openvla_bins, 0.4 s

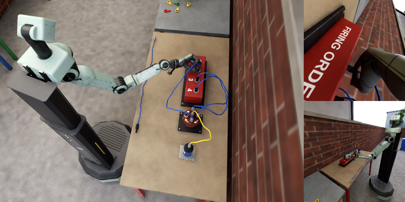R 343 -234 1642, 87 48 -9, 48 -82 31, 0, tips 20 45 127, 25 66 130, 8 54 76, -14 52 68. Base. Camera 2345, -6 -48 -88

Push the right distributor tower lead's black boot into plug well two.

129 130 131 127 128 129 1 128 128 128 128 128 128 128 128 128 128 128 128 128 128 128
